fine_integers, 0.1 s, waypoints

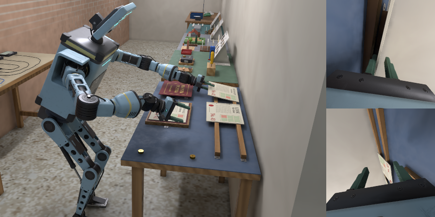R 652 -257 121, 88 31 -36, -37 -1 -93, 70. L 799 389 60, 97 -8 -24, 24 -1 97, 23. Base. Camera 732 -1765 778, -12 92 -39, 99 14 4
65153,-25743,12069,-15744,12550,-7388,7000,79918,38855,5979,14260,13242,10188,2349,0,0,0

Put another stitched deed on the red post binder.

65158,-25747,12029,-15705,12555,-7470,7000,79765,38857,6669,14398,13277,10059,37,-1,-20,-4
